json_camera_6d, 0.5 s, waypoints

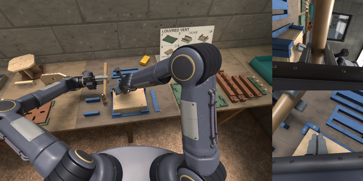R -114 -12 759, -41 12 90, 74 -54 41, 3. L -181 -68 734, 99 -11 7, -2 -63 -77, 28. Base. Head 0 53. Camera 700, 0 -60 -80
{"right": {"position": [-0.114, -0.012, 0.759], "rotation": [-0.539, -0.832, -0.132, 0.736, -0.542, 0.406], "gripper": 0.003}, "left": {"position": [-0.181, -0.068, 0.734], "rotation": [-0.129, -0.766, 0.629, -0.017, -0.633, -0.774], "gripper": 0.028}, "base": [0.000, 0.000, 0.000], "head": [-0.001, 0.930]}

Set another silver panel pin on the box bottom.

{"right": {"position": [-0.112, -0.007, 0.765], "rotation": [-0.517, -0.836, -0.182, 0.734, -0.543, 0.407], "gripper": 0.004}, "left": {"position": [-0.181, -0.068, 0.734], "rotation": [-0.129, -0.757, 0.640, -0.020, -0.644, -0.765], "gripper": 0.000}, "base": [0.000, 0.000, 0.000], "head": [0.000, 0.930]}
